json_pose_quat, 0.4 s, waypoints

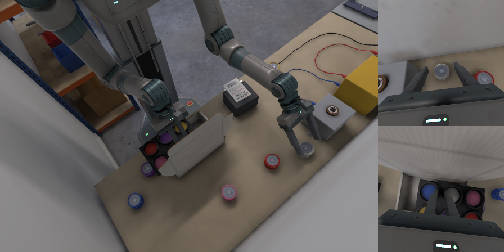R 445 -126 108, 35 0 -94, 0 -100 0, 21. L 746 240 69, 67 0 -74, 0 -100 0, 85. Base. Camera 818 -243 908, -45 19 -87, 60 79 -14
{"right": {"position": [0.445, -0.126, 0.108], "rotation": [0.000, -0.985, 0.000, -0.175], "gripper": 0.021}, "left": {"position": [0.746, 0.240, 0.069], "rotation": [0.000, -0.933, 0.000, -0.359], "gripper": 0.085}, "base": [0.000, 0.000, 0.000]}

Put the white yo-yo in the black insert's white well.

{"right": {"position": [0.452, -0.075, 0.104], "gripper": 0.013}, "left": {"position": [0.747, 0.240, 0.055]}}
